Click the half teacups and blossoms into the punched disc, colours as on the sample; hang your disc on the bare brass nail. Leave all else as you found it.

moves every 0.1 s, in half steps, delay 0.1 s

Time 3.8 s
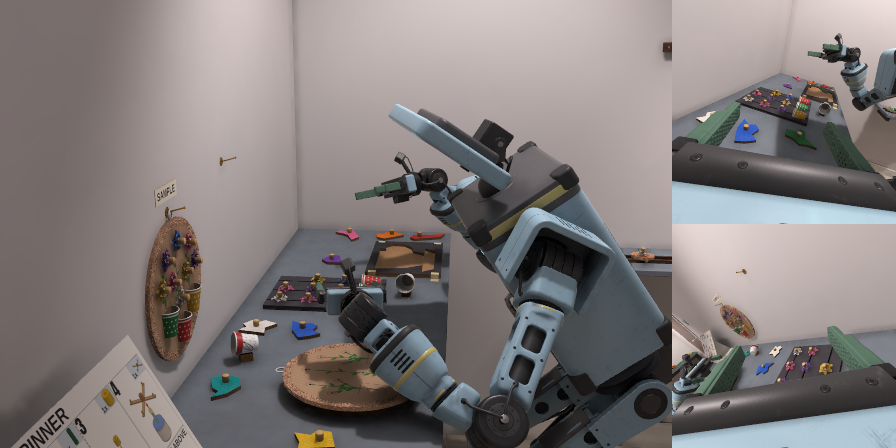C516 R520623766411507455459532586110e619678797 L504644641488506599599504512110e569681554

hold
R500494500 L500494500e499490496
R502480501e490492497 L500480500e501470490
R502468501e485484493 L500468500e502456486
R500472500e489482495 L500472500e503458489
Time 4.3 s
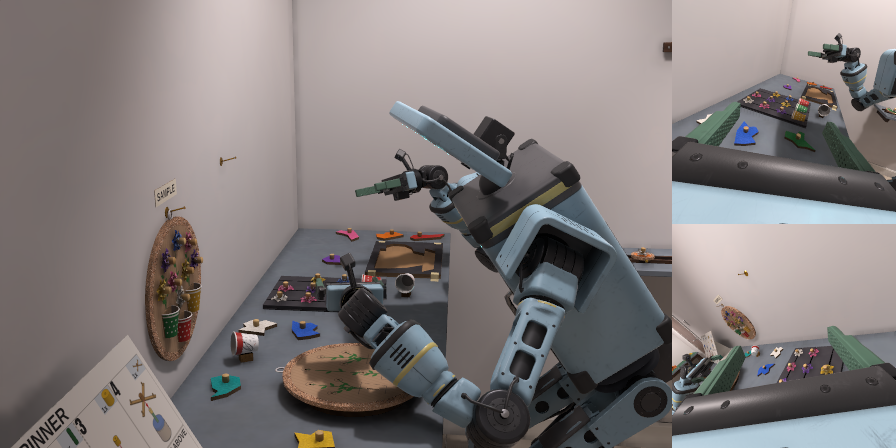C516 R520620766411506455459532585110e619677797 L504641641488506599599504512110e569678553

R498484499e493490496 L500486500e502474492
R498498499 L500498500e502490494
hold
hold
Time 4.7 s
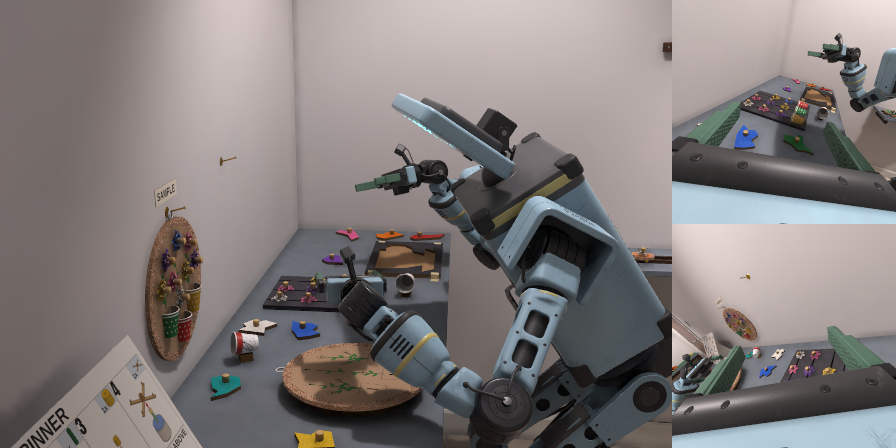C516 R520617766411507455459532586110e617674796 L504639641488506599599503512110e569672551

hold
hold
B500501500
B498504499
B497509497
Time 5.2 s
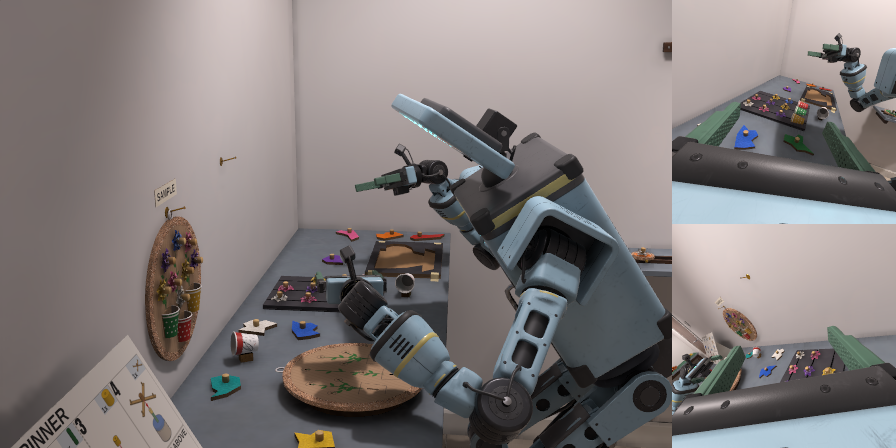C516 R520617766411507455459532586110e617674796 L504638641488506599599504512110e569672551

B495513496
B494517495
B492521493
B491525492
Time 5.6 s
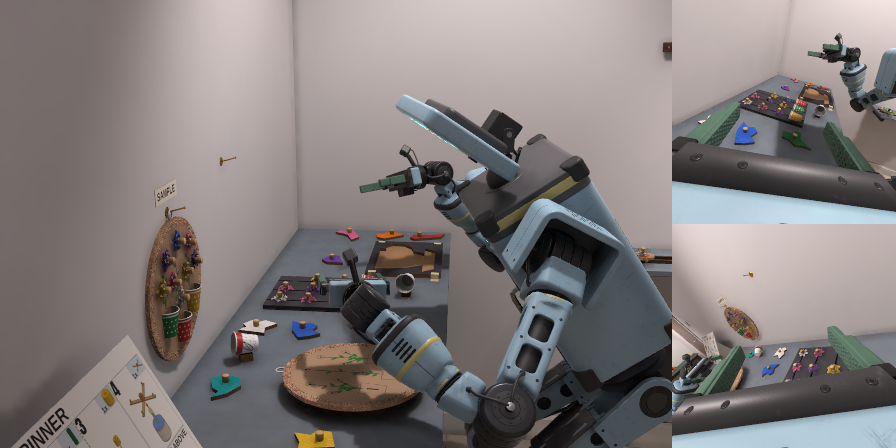C516 R523617761410506456460532586110e620674791 L506638636489506599599504510110e570672547

B490528491
B489531491
B488533490
B488535489
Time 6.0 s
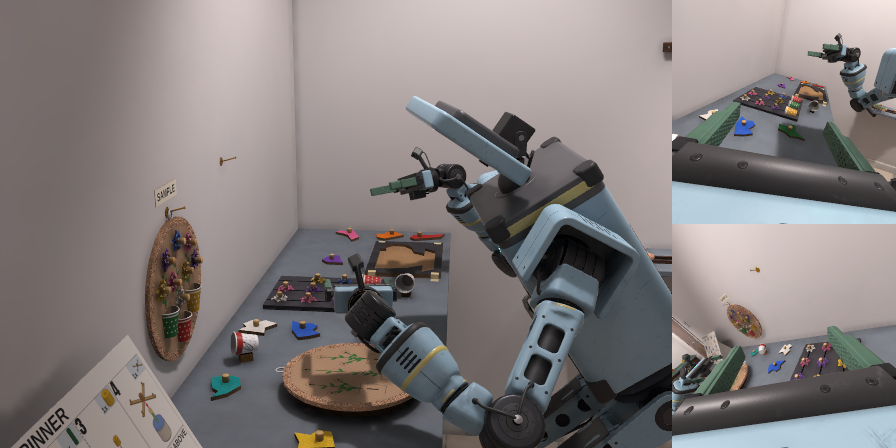C516 R530617751409506459463532587110e627674779 L509638626492506599600504508110e570672536

B487536488
B487537488
B486538488
B486538489
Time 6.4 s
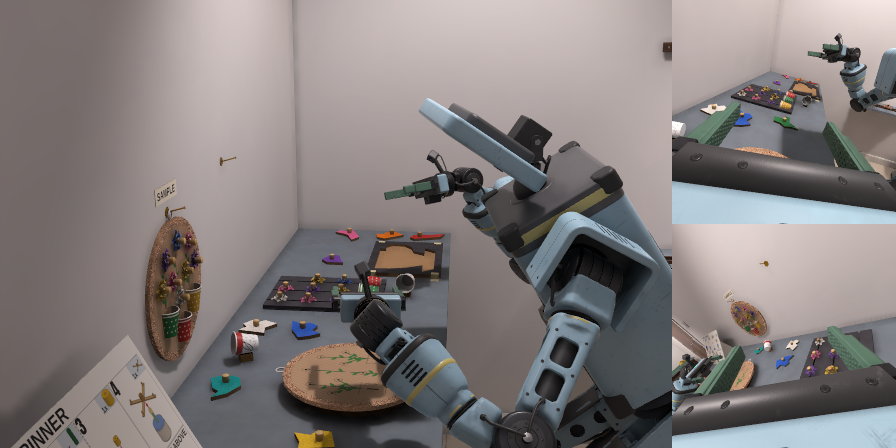C516 R539617739408506462466532588110e636674763 L513638615496506600600504504110e571672522

B487537489
B487536489
B488535489
B488533490
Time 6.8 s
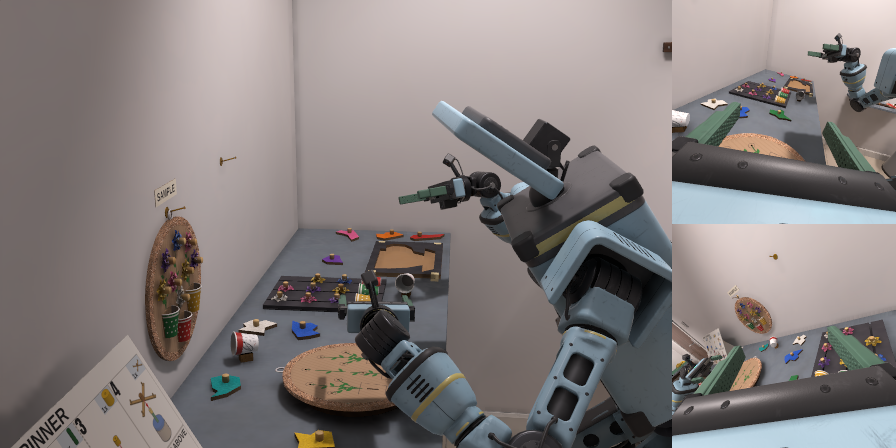C516 R547617725406507465469532590110e645674746 L517638602499506600600504501110e572672508

B489530491
B490527491
B492523492
B493520494
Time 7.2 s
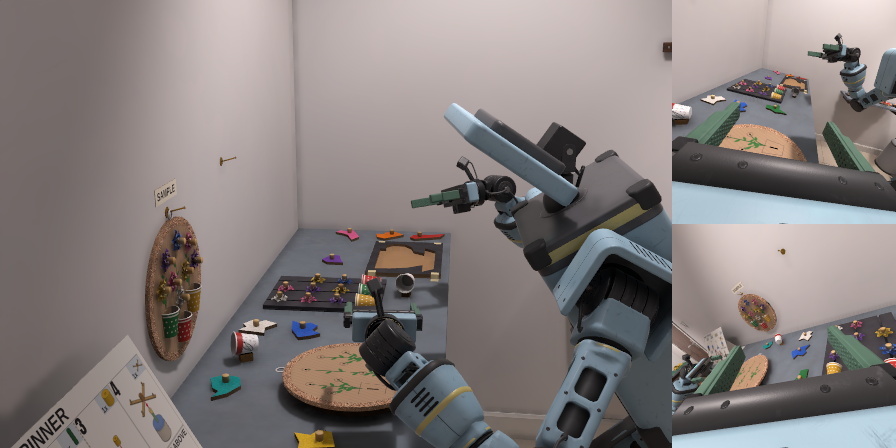C516 R553617714405506468472532590110e652674732 L520638592502506600600504498110e572672496

B494516495
B496512496
B497508498
hold
